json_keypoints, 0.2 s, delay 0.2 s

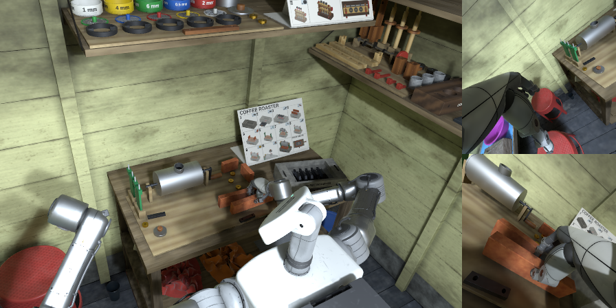R 643 -274 74, 26 -1 -97, 97 -1 26, 20, tips 16 33 134, 26 69 135, 7 70 134, -11 44 68. L 484 469 321, 0 0 -100, -100 0 0, 104, tips 9 10 133, 25 -112 135, 7 -113 135, -11 -113 131. Base. Camera -382 492 1202, 70 -43 -58, -48 -88 7
{"right": {"points": [612.5, -273.2, 189.8, 623.7, -273.9, 68.7, 662.6, -274.3, 79.0], "thumb": [15.6, 32.7, 133.8], "index": [26.2, 68.6, 135.3], "middle": [7.3, 69.5, 134.5], "ring": [-10.8, 43.7, 67.5]}, "left": {"points": [484.7, 469.2, 441.2, 422.5, 469.2, 321.4, 546.2, 469.2, 321.1], "thumb": [8.8, 9.9, 133.1], "index": [24.9, -112.5, 134.8], "middle": [6.5, -112.5, 135.3], "ring": [-11.3, -113.2, 131.3]}, "base": [0.0, 0.0, 0.000]}

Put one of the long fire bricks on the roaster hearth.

{"right": {"points": [624.1, -310.5, 262.8, 640.0, -311.2, 143.2, 664.8, -312.1, 149.2], "thumb": [17.6, 54.3, 126.9], "index": [23.8, 56.3, 131.5], "middle": [6.7, 60.9, 131.0], "ring": [-10.8, 44.7, 62.5]}, "left": {"points": [483.7, 469.8, 441.3, 421.6, 469.6, 321.4, 545.3, 469.7, 321.2]}, "base": [-0.1, 0.0, 0.000]}
